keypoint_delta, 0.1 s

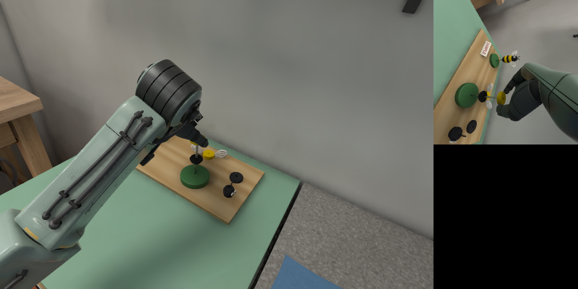R -14 336 479, 52 77 37, -58 0 81, 20, tips 20 29 148, 20 83 150, 8 53 86, -13 48 77. Base. Camera 495, 6 60 80, 99 -11 0

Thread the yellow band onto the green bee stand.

R500503500498500504503500496t500502500i500498499m500500500r500500500 B500500500
